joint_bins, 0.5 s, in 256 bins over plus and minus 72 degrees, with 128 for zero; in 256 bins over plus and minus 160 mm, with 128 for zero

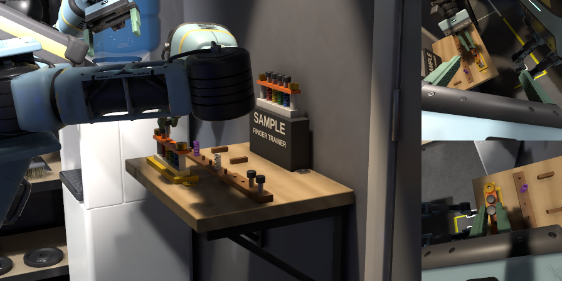R joints 125 40 -88 124 -77 55 -9, 397 -14 109, -3 60 -80, 100 3 -1, 16. L joints 95 63 -28 123 -43 86 -61, 341 198 259, -16 -77 -61, -80 47 -38, 110. Torso joints 379. Camera -46 -1386 443, 35 90 -25, 93 -37 -2

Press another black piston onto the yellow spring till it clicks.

125 128 126 129 123 126 128 1 128 128 128 128 128 128 128 255 128
